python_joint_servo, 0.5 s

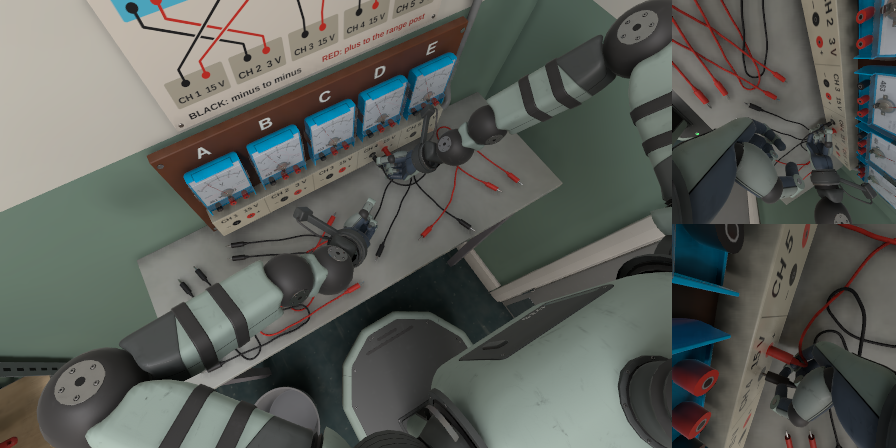R joints 104 27 29 104 0 16 96, 534 -88 56, 57 77 -27, -1 -32 -95, 0, tips 11 29 89, 15 47 91, 6 38 52, -9 36 47. L joints 92 49 66 136 21 28 90, 408 11 168, 48 -88 -6, -2 -8 100, 11, tips 14 -23 90, 15 -56 91, 5 -36 63, -9 -34 55. Torso joints 761. Base. Camera 195 201 762, 33 -18 -93, -49 -87 -1
right.servo_j([1.818, 0.465, 0.511, 1.819, 0.000, 0.279, 1.678])
right.gripper.move(0.000)
right.move_thumb(0.011, 0.029, 0.089)
right.move_index(0.015, 0.047, 0.091)
right.move_middle(0.006, 0.038, 0.052)
right.move_ring(-0.009, 0.036, 0.047)
left.servo_j([1.604, 0.862, 1.151, 2.367, 0.364, 0.493, 1.573])
left.gripper.move(0.011)
left.move_thumb(0.014, -0.023, 0.090)
left.move_index(0.015, -0.056, 0.091)
left.move_middle(0.005, -0.036, 0.063)
left.move_ring(-0.009, -0.034, 0.055)
torso.move(0.761)
base.move(0.000, 0.000, 0.000)

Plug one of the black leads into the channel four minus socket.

right.servo_j([1.836, 0.414, 0.527, 1.751, 0.072, 0.250, 1.723])
right.move_thumb(0.017, 0.046, 0.081)
right.move_index(0.019, 0.031, 0.081)
right.move_middle(0.006, 0.037, 0.053)
left.servo_j([1.602, 0.860, 1.151, 2.357, 0.363, 0.486, 1.571])
left.move_index(0.014, -0.056, 0.091)
left.move_ring(-0.009, -0.034, 0.056)
